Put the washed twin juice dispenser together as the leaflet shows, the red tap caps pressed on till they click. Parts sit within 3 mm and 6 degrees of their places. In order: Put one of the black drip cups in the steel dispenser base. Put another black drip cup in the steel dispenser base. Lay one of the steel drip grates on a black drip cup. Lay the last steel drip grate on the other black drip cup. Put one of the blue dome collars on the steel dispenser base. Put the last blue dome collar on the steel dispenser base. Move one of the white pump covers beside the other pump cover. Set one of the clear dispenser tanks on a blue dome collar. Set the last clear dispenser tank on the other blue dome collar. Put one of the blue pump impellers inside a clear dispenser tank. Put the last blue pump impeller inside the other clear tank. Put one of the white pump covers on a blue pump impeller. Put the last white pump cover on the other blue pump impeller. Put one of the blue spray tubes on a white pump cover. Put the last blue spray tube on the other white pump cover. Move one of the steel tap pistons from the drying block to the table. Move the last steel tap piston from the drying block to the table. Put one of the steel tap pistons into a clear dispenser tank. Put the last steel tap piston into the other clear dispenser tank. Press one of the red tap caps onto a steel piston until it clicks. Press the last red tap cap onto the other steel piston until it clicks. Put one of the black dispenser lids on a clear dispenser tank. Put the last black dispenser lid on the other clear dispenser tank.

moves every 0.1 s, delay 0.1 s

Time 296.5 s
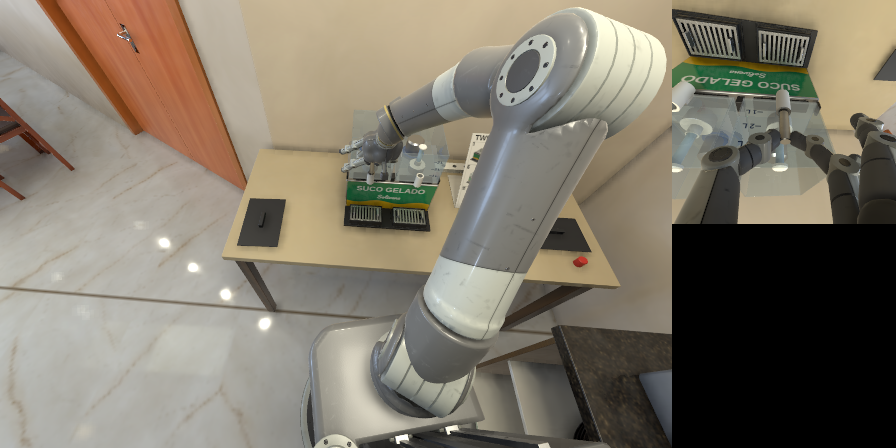C555 R531659423494588547400493500008t500485675i530595676m500516677r470603673e555536316

R500519500
R500523499
R500522499
R500518499
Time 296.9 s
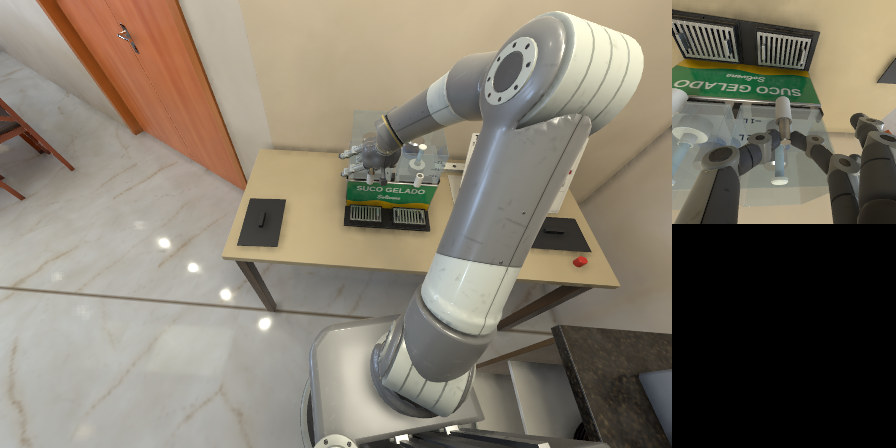C555 R531665423494588548400493500008t500485674i530595676m500516677r470604673e553538320

R500515499
R500513500
R500510500
Rt500529484i500499500m500454471
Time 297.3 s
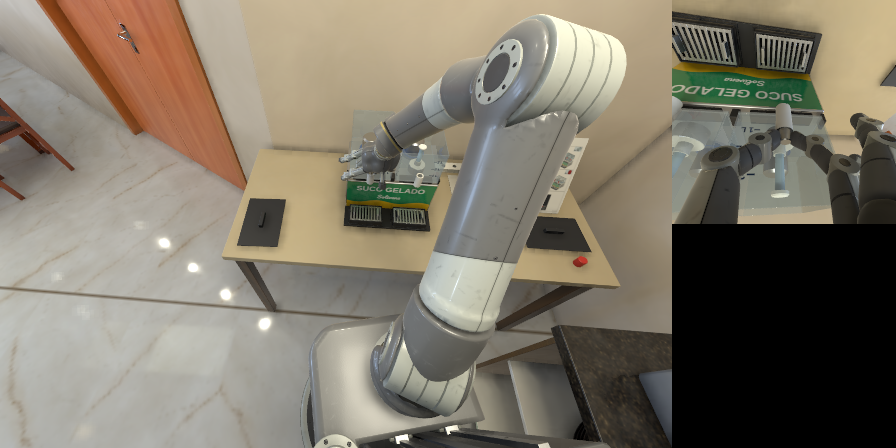C555 R531668423494588548400493500008t500485675i530595676m500516677r470604673e552539321

R500503499
R500500499
R500499500
hold
